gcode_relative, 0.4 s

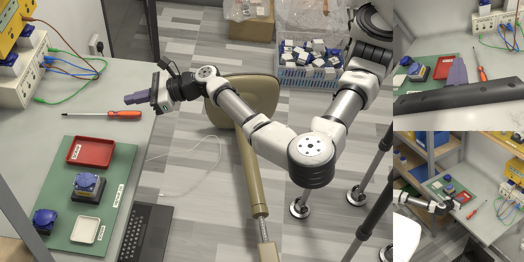R 818 -165 155, 90 -29 -33, -30 -95 2, 0. Base. Camera 883 662 1066, -18 -59 -79, -96 29 0

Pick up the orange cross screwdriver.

G91 G1 X-33.9 Y-21.7 Z-40.8 A-2.0 B-8.6 C-0.4 S40.0
